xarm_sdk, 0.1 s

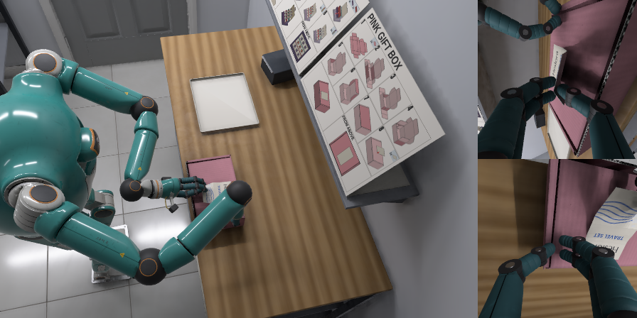R 567 -248 915, -2 17 -99, -16 97 17, 5, tips 0 -12 145, 12 10 147, -12 10 147. L 487 -149 929, 91 7 -42, -41 -3 -91, 1, tips 0 9 145, 12 -9 146, -12 -9 146. Base. Camera 412 -733 2120, 16 49 -86, 98 -21 7
right.set_servo_cartesian([566.6, -248.1, 914.6, 170.3, 0.2, -170.8])
right.set_gripper_position(32)
right.move_thumb(0.0, -11.6, 145.4)
right.move_index(11.5, 10.4, 146.6)
right.move_middle(-11.5, 10.1, 146.7)
left.set_servo_cartesian([487.4, -149.4, 929.4, -114.6, 0.2, -86.0])
left.set_gripper_position(6)
left.move_thumb(0.0, 8.5, 145.4)
left.move_index(11.5, -9.4, 146.2)
left.move_middle(-11.5, -9.3, 145.9)
base.move(0.0, 0.0, 0.0)

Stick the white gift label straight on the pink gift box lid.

right.set_servo_cartesian([566.6, -249.0, 909.7, 170.2, -0.1, -170.8])
right.set_gripper_position(75)
right.move_thumb(0.0, -17.9, 148.2)
right.move_index(11.5, 9.9, 147.0)
right.move_middle(-11.5, 10.4, 147.2)
left.set_servo_cartesian([488.5, -149.1, 929.1, -114.5, 0.2, -86.0])
left.set_gripper_position(5)
left.move_thumb(0.0, 8.7, 144.8)
left.move_index(11.5, -9.2, 146.2)
left.move_middle(-11.5, -9.2, 145.9)
base.move(0.1, -0.1, 0.0)
